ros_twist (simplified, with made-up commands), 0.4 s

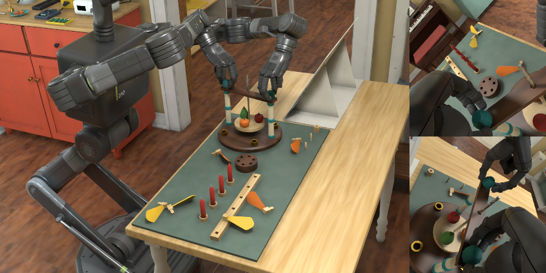R 367 189 197, 0 0 -100, 95 -32 0, 24, tips 15 26 125, 24 67 125, 6 65 126, -10 43 56, -22 42 51. L 539 156 197, 0 0 -100, 26 97 0, 25, tips 15 -26 125, 24 -66 125, 6 -66 125, -10 -42 56, -22 -41 51. Base. Camera 1084 -1247 955, -42 74 -52, 89 45 -8

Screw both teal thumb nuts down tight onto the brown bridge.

right_twist: {linear: {x: 0.000, y: 0.000, z: 0.000}, angular: {x: 0.00, y: 0.00, z: 0.00}}
right_gripper: {position: 0.037}
right_thumb: {thumb_x: 0.000, thumb_y: -0.017, thumb_z: -0.002}
right_index: {index_x: 0.000, index_y: 0.015, index_z: 0.000}
right_middle: {middle_x: 0.000, middle_y: 0.019, middle_z: 0.000}
right_ring: {ring_x: 0.000, ring_y: -0.003, ring_z: 0.017}
right_little: {little_x: 0.002, little_y: -0.006, little_z: 0.013}
left_twist: {linear: {x: 0.000, y: 0.000, z: 0.000}, angular: {x: 0.00, y: 0.00, z: 0.00}}
left_gripper: {position: 0.037}
left_thumb: {thumb_x: 0.000, thumb_y: 0.013, thumb_z: 0.000}
left_index: {index_x: 0.000, index_y: -0.014, index_z: 0.000}
left_middle: {middle_x: 0.000, middle_y: -0.017, middle_z: 0.000}
left_ring: {ring_x: 0.001, ring_y: 0.002, ring_z: 0.015}
left_little: {little_x: -0.001, little_y: 0.006, little_z: 0.013}
cmd_vel: {linear: {x: 0.000, y: 0.000}, angular: {z: 0.000}}
